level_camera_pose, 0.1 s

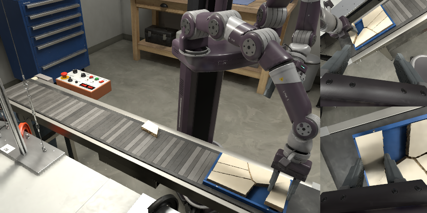R 374 660 529, -17 96 -20, -81 -2 58, 44. L 421 473 790, -42 72 -55, -35 43 83, 94. Base. Camera 703, 0 55 83, 100 -1 0
R593665382483596480419498558044 L605618448458572445465543583094 B500500500

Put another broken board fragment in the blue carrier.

R594667382484596479419499558034
